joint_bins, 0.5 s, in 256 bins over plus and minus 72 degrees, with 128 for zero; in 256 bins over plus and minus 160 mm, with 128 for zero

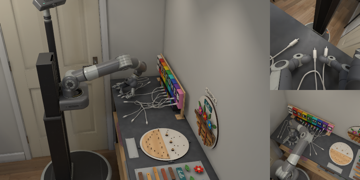R joints 9 68 55 90 -74 107 -100, 446 199 859, -55 -26 -79, -54 83 10, 20, tips 0 -23 157, 30 125 157, 0 21 160, -30 125 157. Torso joints 764. Base. Camera 215 -1890 2144, 13 85 -50, 99 -16 -1

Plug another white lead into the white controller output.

128 128 128 128 128 128 128 17 128 132 128 128 128 128 128 123 128 128 128 128 128 128 128 128
